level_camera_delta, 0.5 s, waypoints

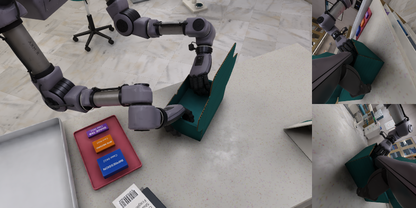R 42 699 490, 46 88 -11, 36 -7 93, 30, tips 15 24 125, 22 69 125, 5 69 125, -13 70 122, -33 70 109. L 149 700 680, 33 88 -34, 61 7 79, 34, tips 15 -24 124, 23 -75 125, 5 -69 125, -13 -70 122, -33 -70 110. Base. Camera 1487, -5 75 66, 100 6 0

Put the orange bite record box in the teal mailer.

R473389498525534527501t500499500i500500500m500500500r500500500l500500500 L488389525510466536497t500500500i500506500m500500500r500500500l500500500 B500500500
